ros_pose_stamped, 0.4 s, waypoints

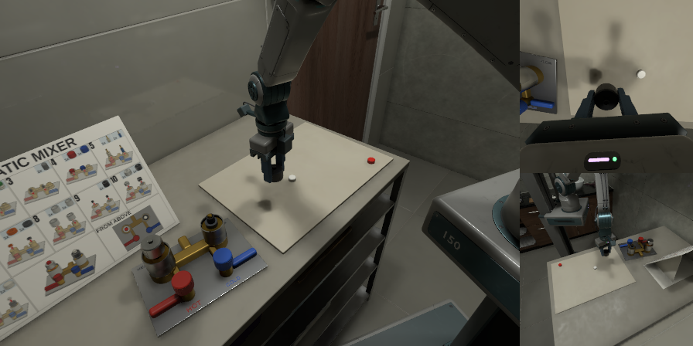R 353 -415 103, 1 -1 -100, -84 -54 0, 41. Base. Camera 542 142 571, -21 -76 -62, -94 32 -8
pose: {position: {x: 0.3525, y: -0.4154, z: 0.1033}, orientation: {x: 0.877, y: -0.481, z: 0.005, w: 0.002}}
gripper: {position: 0.0408}
base: {forward: 0.0000, left: 0.0000, turn_left: 0.000}

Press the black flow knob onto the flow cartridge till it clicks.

pose: {position: {x: 0.5024, y: -0.3504, z: 0.1446}, orientation: {x: 0.877, y: -0.481, z: 0.005, w: -0.002}}
gripper: {position: 0.0012}
